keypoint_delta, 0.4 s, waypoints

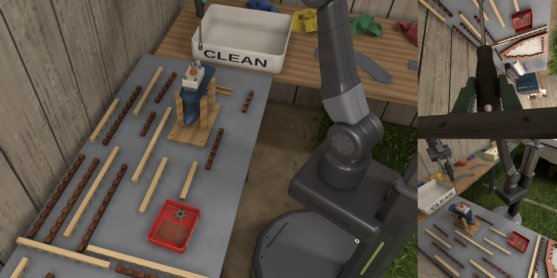R -24 600 1122, -45 67 -59, 79 -1 -62, 32. Base. Camera 1115, 0 74 67, 100 0 0

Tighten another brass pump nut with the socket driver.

R527551485517493482470500523 B500500500
